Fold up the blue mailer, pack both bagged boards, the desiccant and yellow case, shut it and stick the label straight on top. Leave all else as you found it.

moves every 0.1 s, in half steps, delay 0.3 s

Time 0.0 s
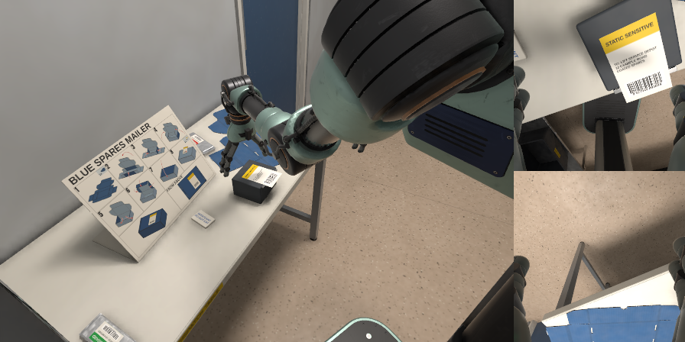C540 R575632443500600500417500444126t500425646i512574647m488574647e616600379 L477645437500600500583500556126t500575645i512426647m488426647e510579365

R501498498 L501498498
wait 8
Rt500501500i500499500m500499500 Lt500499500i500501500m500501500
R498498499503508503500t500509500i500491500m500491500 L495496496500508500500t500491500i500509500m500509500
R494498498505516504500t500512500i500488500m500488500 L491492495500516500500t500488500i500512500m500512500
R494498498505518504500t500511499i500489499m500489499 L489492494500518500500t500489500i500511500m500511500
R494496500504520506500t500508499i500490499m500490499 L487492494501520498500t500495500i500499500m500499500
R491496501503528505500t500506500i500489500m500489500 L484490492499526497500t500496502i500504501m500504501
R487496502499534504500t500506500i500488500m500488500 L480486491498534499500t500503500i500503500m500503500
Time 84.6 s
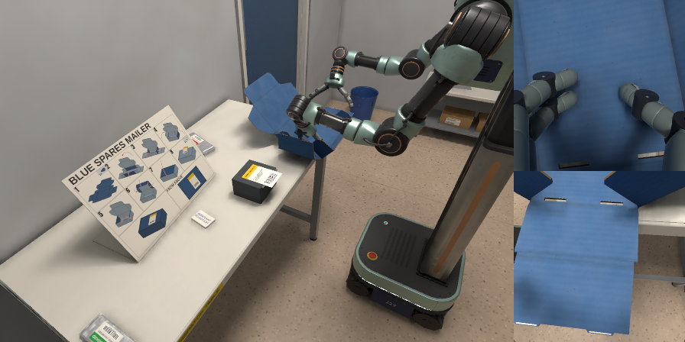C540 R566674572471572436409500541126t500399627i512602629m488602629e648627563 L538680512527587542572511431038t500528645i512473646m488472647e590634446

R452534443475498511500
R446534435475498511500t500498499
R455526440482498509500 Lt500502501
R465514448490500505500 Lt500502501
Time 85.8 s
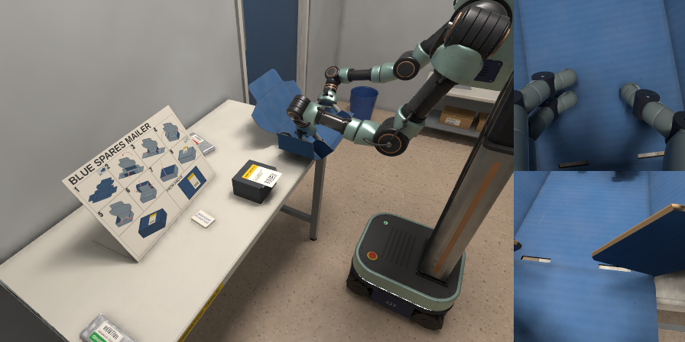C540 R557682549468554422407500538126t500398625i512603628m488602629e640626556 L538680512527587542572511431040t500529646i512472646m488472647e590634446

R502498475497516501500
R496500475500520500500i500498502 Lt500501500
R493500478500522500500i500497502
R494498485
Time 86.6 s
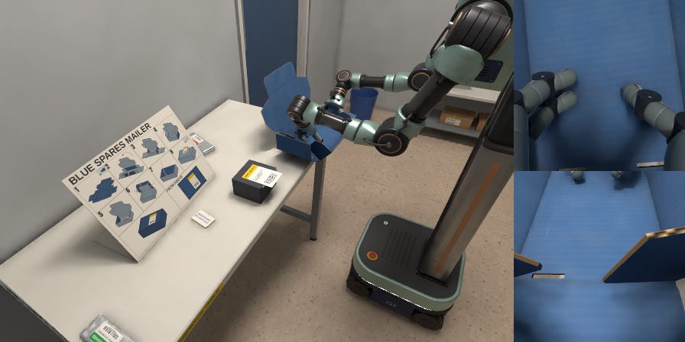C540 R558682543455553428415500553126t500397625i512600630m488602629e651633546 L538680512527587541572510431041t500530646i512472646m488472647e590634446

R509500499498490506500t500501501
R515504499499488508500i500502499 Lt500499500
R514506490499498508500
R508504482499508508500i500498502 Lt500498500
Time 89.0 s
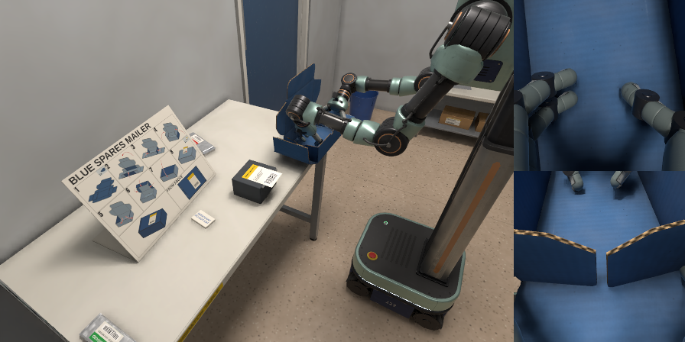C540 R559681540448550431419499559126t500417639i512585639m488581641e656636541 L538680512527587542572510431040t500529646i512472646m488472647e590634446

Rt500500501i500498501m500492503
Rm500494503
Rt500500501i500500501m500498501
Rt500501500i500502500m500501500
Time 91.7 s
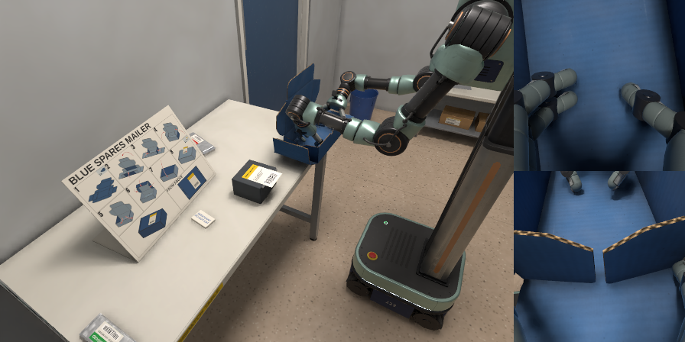C540 R558680541449550430419500559126t500414639i512584641m488577644e655635542 L538680512527587541571510431039t500528645i512472646m488472646e590634446

R491492490497498503500t500498498i500502498m500502499
R494490492492496506500t500494495i500507495m500511492 Lt500505502
R496490492489496507500t500494495i500506495m500512490
R498492493491496508500t500495496i500505496m500510492 Lt500506502
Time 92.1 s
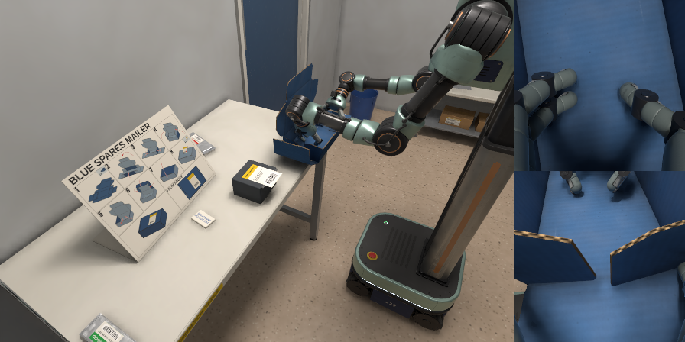C540 R556680540449549429419500559126t500410636i512590637m488583642e654635542 L538680512528587541571510431038t500527645i512472646m488472647e589634446

R499496496492498506500m500503497
R499494496491498508500t500506504i500496502m500493505 Lt500507501
R499494496491496508500t500515509i500490506m500486508
R499492496491496508500t500524512i500483509m500480510 Lt500508501
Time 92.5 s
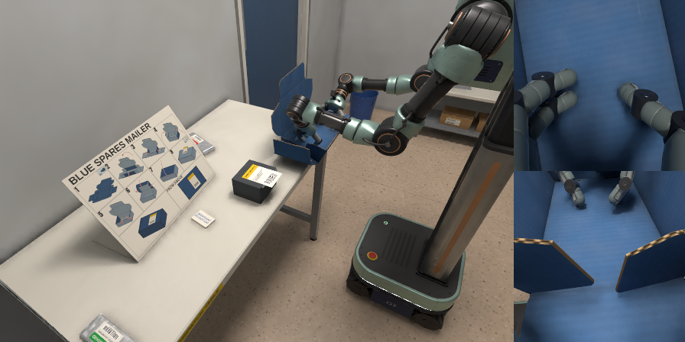C540 R556678539448541425418500557126t500404631i512595633m488592635e653634543 L538680512527587541571510431038t500527646i512472646m488472647e589634446

R497494495494498504500t500521510i500483509m500481509
Rt500513506m500482508 Lm500499500
R501498492499498502500t500503502i500494503m500490505
Rt500499500i500498501m500494503
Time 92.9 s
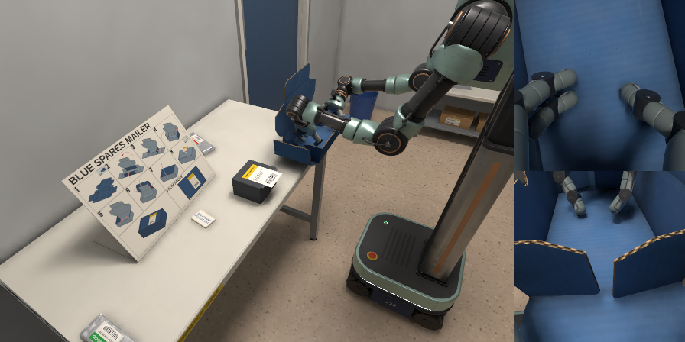C540 R556677539447535423418500557126t500419640i512586638m488584639e652634545 L538680512527587541571510431040t500530645i512472646m488473647e589634446

Rt500498499i500499500m500496502 Lt500504502
Rt500501500i500499500m500498501
R498498493t500502501i500499500m500499500 Lt500503502
R498498493t500501500i500501499m500501499
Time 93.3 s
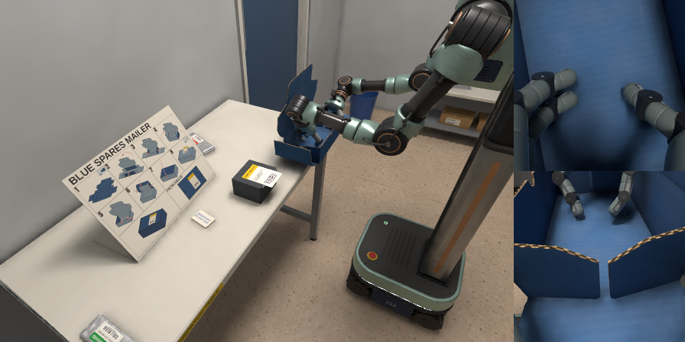C540 R556677539447534422417500556126t500416639i512587638m488585639e652634545 L538680512528587541571510431041t500531645i512472646m488472647e589634446

R496498492t500499499i500502499m500501499 Lt500503501
Rm500501499
Ri500501500 Lt500503501
hold
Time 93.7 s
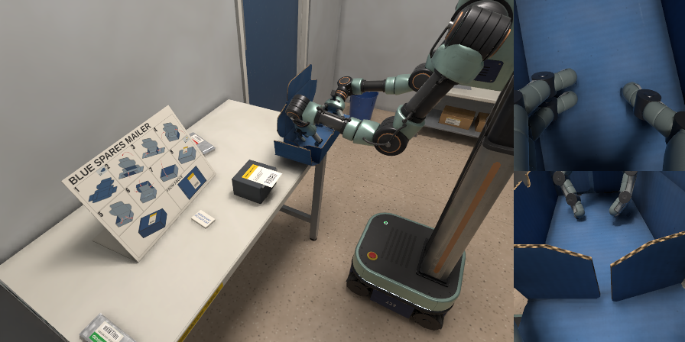C540 R555677538447534422417500556126t500414637i512590635m488589637e652634545 L538680512528587541571510431041t500530646i512472646m488472647e589634446

hold
Rt500502501m500498501
Ri500497502
R500498500500498500500m500497501 Lt500502501
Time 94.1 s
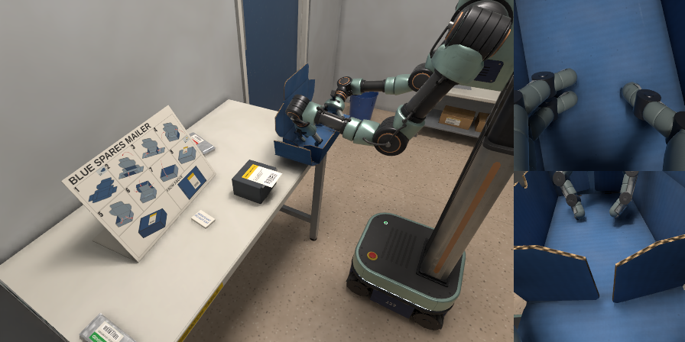C540 R555677538447534422417500556126t500413636i512592634m488590636e651633545 L538680512528587541571510431041t500530646i512472646m488472647e589634446

R499498497500496500500t500503501
R497498497500496500500i500497502
R497496497500496500500i500496502m500497502
R497496497501494498500t500503502
R497496495501494498500i500496503
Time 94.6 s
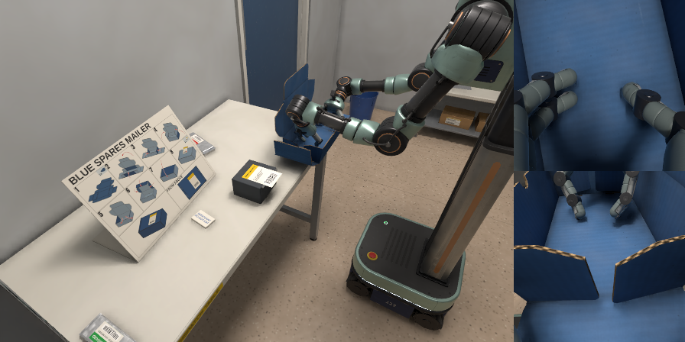C540 R555677538449534421416500555126t500413636i512592635m488589636e650633546 L538680512528587541571510431040t500530646i512472646m488472647e589634446

R499496496500494500500t500503502i500496503m500496503
Ri500495503
R499498496t500503502 Lt500502500
hold
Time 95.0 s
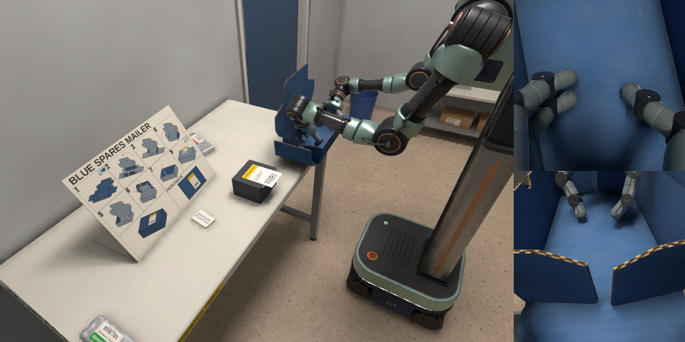C540 R554677537451534420415500552126t500414636i512592634m488589636e649632546 L538680512528587541571510431040t500529646i512472646m488472647e589634446

Ri500494504
Rt500504502m500495503 L504498501
L504472501
L501442496502494501500t500501501
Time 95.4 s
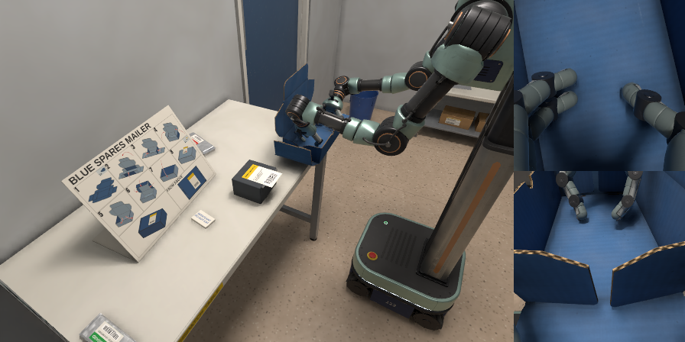C540 R554677537451534420415500552126t500414637i512592635m488589636e648632547 L538680512528587541571510431040t500530645i512472646m488472646e590634446

L498428487497484501500t500499500
R506498502m500497501 L497430478494474500500t500498500
R506498506 L494436473494468500500
R509498510 L493440470491464501500
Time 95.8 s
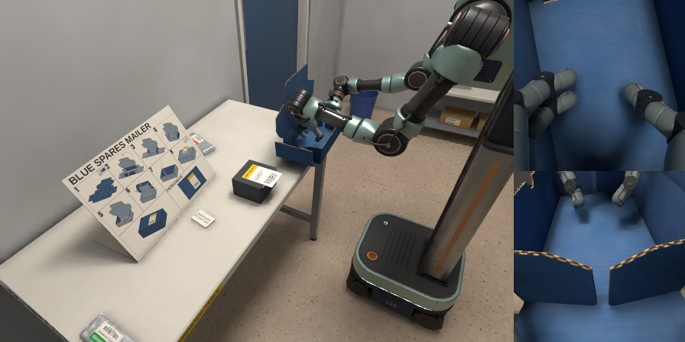C540 R554677537452534419414500551126t500414637i512590636m488587638e648632546 L538671511525587542575510435042t500531646i512472646m488472647e590634445

R509498510500502500500m500498500 L493444470492464499500
R511500510i500497501m500499500 L491448470492464499500
R511498512 L488456466492464499500
R511498512t500503501i500498501 L484464465492464499500
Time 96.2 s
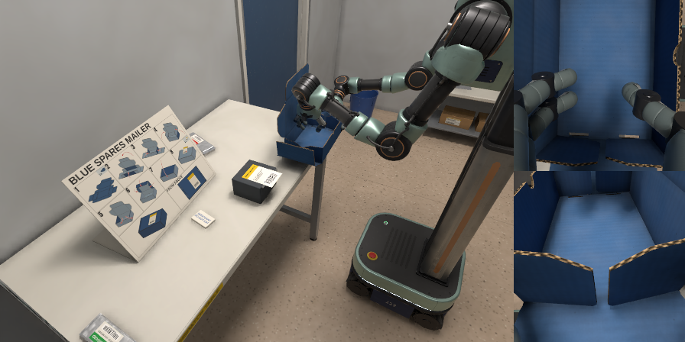C540 R555677539451534420414500552126t500414637i512589637m488586637e649632547 L536657505513590542590507457040t500530646i512472646m488472647e590635440

R509498510m500499501 L480472466494464500500
R509498510m500500501 L479478463494464500500
R509498510500502500500i500498501 L477484461494462500500
R510498508 L475488462494464500500
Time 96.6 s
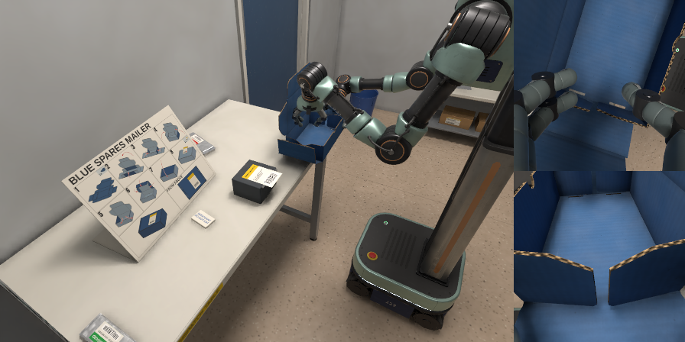C540 R557677541451534420415500552126t500415637i512590636m488587637e651633549 L531649496501592538599505486040t500530646i512472646m488472647e587634434

R507498504 L475488462494464500500
Rm500499500 L473486461494464500500
Ri500498501 L473488461494464500500
Rt500502501 L475490462494462498500
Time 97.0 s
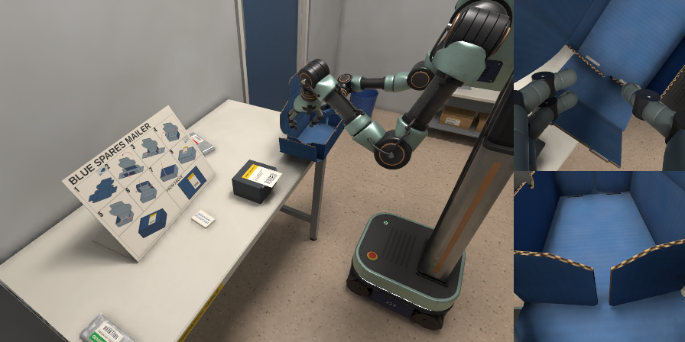C540 R559677543450534420415500553126t500415637i512590636m488588637e652633549 L525646488491594533599505514040t500530646i512472646m488472647e584632427

L477494463494462498500
L476496464496464499500
L477500467499464497500
Rt500501502 L479506470501464496500
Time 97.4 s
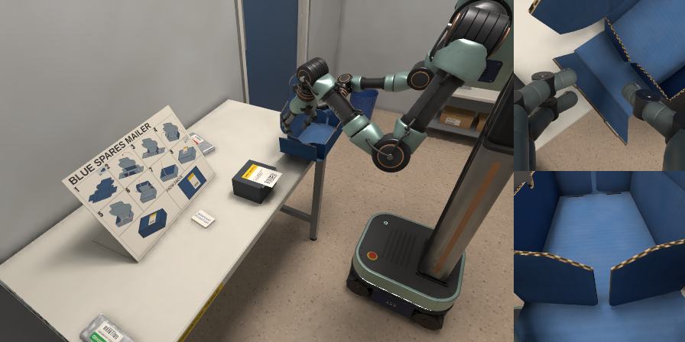C540 R559677543450534420415500553126t500415637i512590635m488588637e652633549 L519645480485595526592504538040t500530646i512472646m488472647e580630421

L478510471505464497500
Ri500498502 L479514474505462497500
L481516475506464496500
Rt500503501i500498502 L481518475506466496500
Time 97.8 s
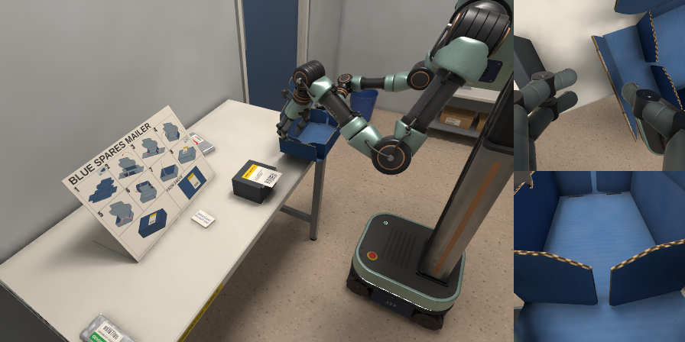C540 R559677543450534420415500553126t500413637i512590635m488588637e652633549 L514646474480596522578502562040t500530646i512472646m488472647e578627414

L482526477505466497500
L489538483505472497500
Rm500499501 L499552496503484499500
L505550504
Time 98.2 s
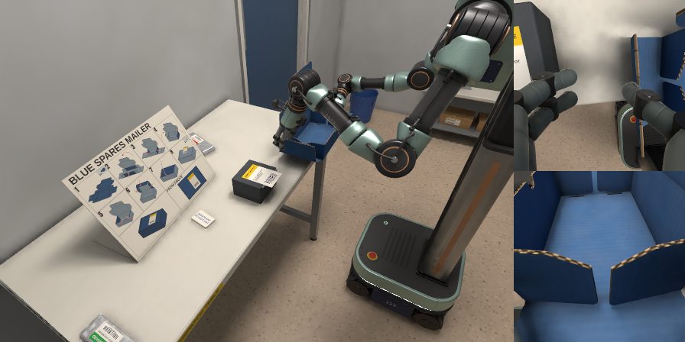C540 R558677543450534420415500553126t500414637i512591636m488588637e652633549 L509651468478595520558496581040t500530646i512472646m488472647e578625408

R502498501t500502500 L505526504
L504504501
hold
Ri500496501
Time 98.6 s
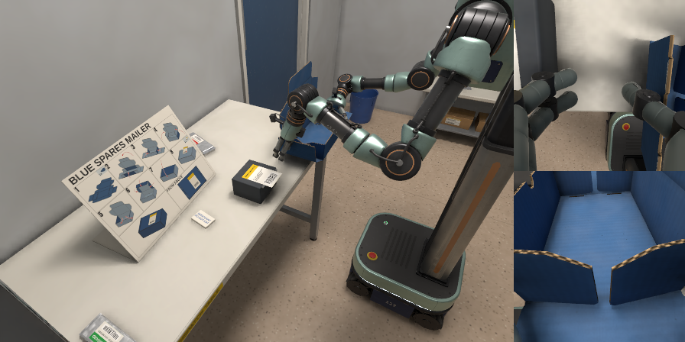C540 R558677543450534420415500553126t500414637i512591636m488588637e652633549 L508661468477595520552495585040t500530646i512472646m488472647e582628409

Rm500498501
hold
R504496501t500503502 L503496499
R506496502
Rt500503502
Ri500498502
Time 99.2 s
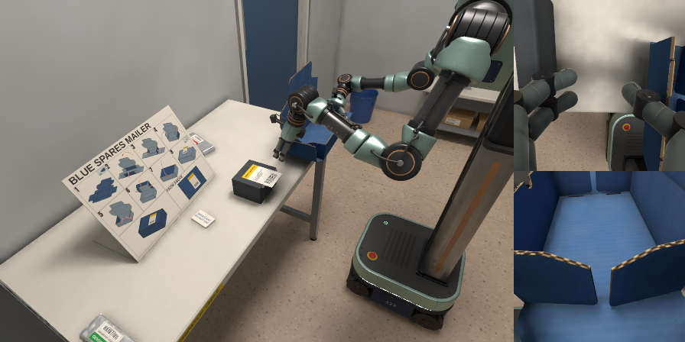C540 R558677543450534420415500553126t500414636i512590635m488588637e652633549 L508661468477595520553495585040t500530646i512472646m488472647e582628409

Rt500503502
Ri500498502 L504496501
L515496511504500501500
L529496527508500501500
L536496536513502500500
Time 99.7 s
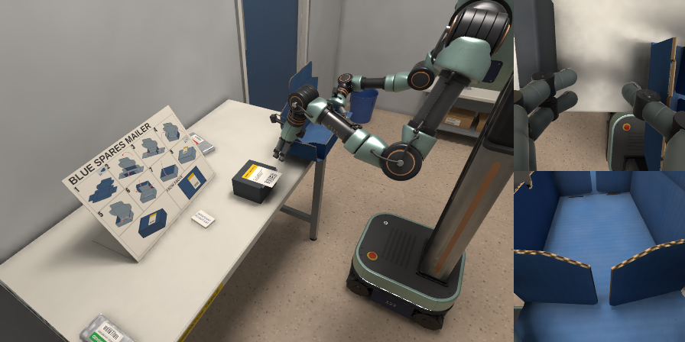C540 R559677543450534420415500553126t500414636i512590636m488588637e653633549 L509661468477595520553495585040t500530646i512472646m488472647e582628409

L539496541515502501500
Rt500504502 L536498542516504497500
L531498544519506494500
Rm500499500 L525498544523508493500
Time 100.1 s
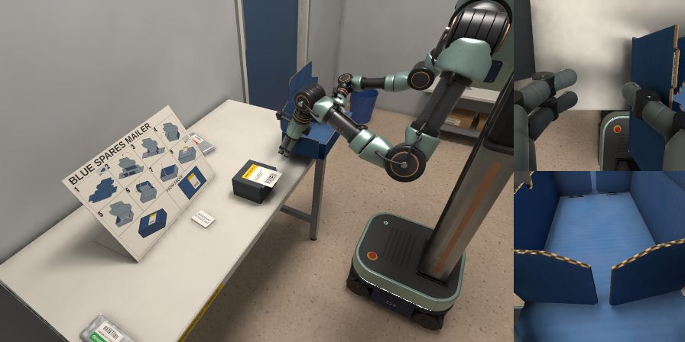C540 R559677543450534420415500553126t500414637i512591636m488588637e653633550 L517660476477593529554487583040t500529646i512472646m488472647e587630410

L525498544523510493500
L524502542523510493500
L521506539522510493500t500501500
L518508534521508494500
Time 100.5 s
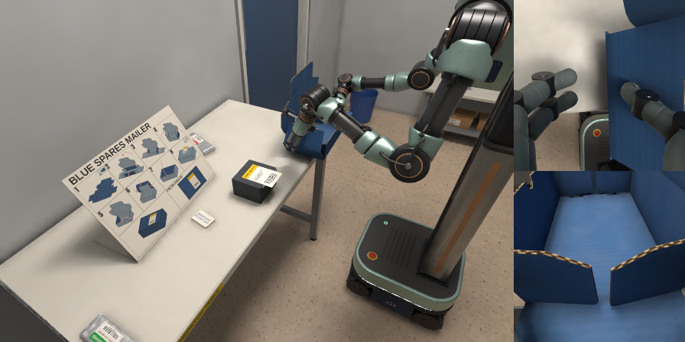C540 R559677543450534420415500553126t500414637i512590636m488588636e653633550 L521660485484589543557473578039t500528646i512472646m488472647e590632412

Rt500503502 L518510534521508494500
Rm500499501 L513508523514506496500t500501500
L507502511
Rt500502501
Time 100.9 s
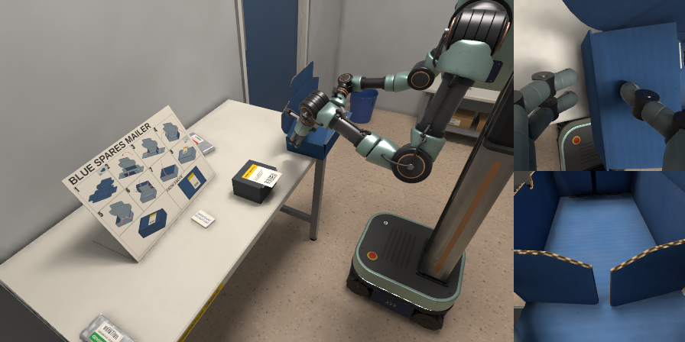C540 R559677543450534420415500553126t500415637i512590636m488588636e653633550 L526662494492580559560457567039t500528645i512472646m488472647e592633412

Ri500497501m500498501 L503498499
Lt500502500
hold
L506502502499500502500
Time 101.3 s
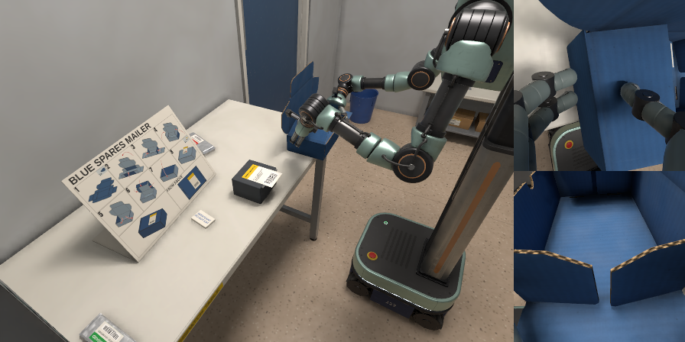C540 R559677543450534420415500553126t500415637i512590636m488588637e653633550 L526662495493580560560456566039t500529645i512472646m488472647e593633413

Ri500499501 L513512511492494510500
Rt500502501 L519520519487490519500
L513524523488490523500
Ri500499501 L506524521491492520500
